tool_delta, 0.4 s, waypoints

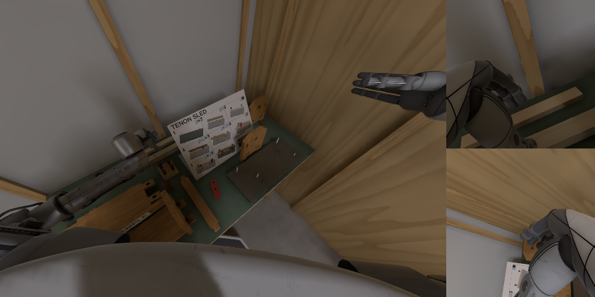R 317 173 320, -81 13 57, 57 41 71, 104, tips 9 -10 133, 25 112 135, 7 113 135, -11 113 131. L -337 580 462, 22 94 26, 60 8 -80, 53, tips 13 -15 134, 25 -84 135, 6 -84 135, -11 -84 131. Base. Head 6 53. Camera 1510, 0 80 59, 100 0 0

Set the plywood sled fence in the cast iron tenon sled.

R500500500500500500500 L490504534501495499489t500493500i500506500m500505500r500503500 B500500500
